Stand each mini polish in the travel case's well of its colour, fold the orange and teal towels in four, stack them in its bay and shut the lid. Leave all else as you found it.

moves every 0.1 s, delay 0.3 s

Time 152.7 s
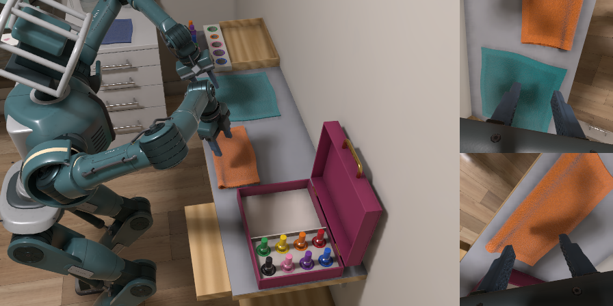C545 R497757516525597506539485591062e467685443 L485744570538593506408538494043e415683622

R506508510496484507500 L505493513499502506500
R505508508497484507504 L505493513500501506500
R504510507497484507500 L506492512500501507500
R504513507497485506500 L506492511500502507500
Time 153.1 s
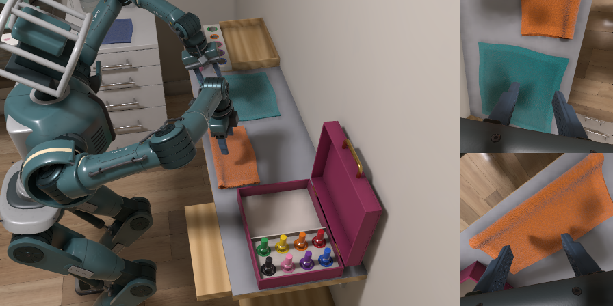C545 R500760522512599504517494598068e470691449 L488740575529596504404529497047e415684623

R504520507497488504500 L505494511500502505500
R503526505499491501500e504513512 L504495509499501504503
R502523503500494500500 L502496507500501503500
R501516500500497500500 L502497505500501502500
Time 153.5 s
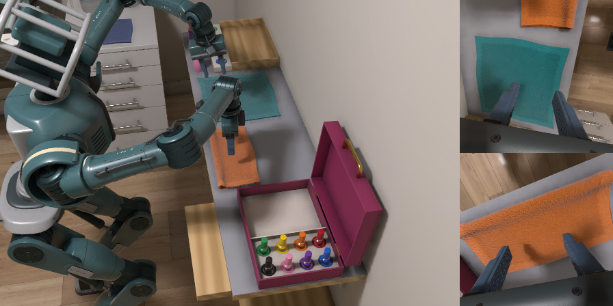C545 R501764524502600502496499600072e473698456 L490737580520598503402520499047e417685622

R500512500
R500509500500499499500
R500507500
R500505500
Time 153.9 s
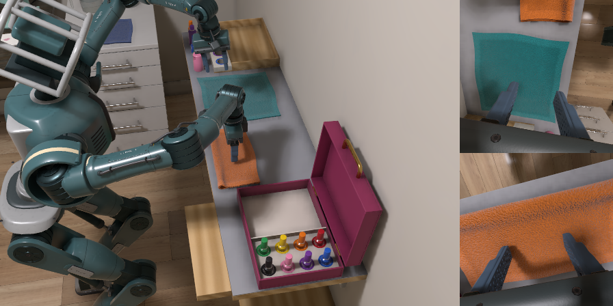C545 R503774526499600500484500599072e474703459 L491735584514599502401514501050e419685621

R500504500
R500503500
hold
hold
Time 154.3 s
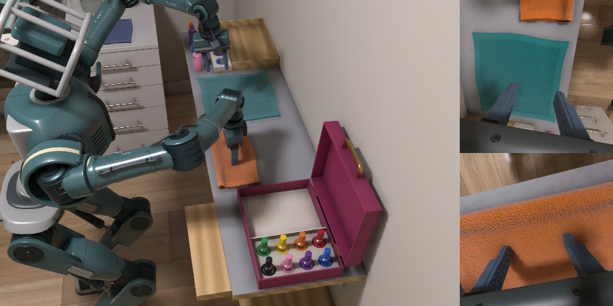C545 R503777526500600500483500599072e475704459 L491735584514599502401514501050e419685621

R500503500
R500504500500500500490
R500504500500500500490
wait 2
R500503499500500501495
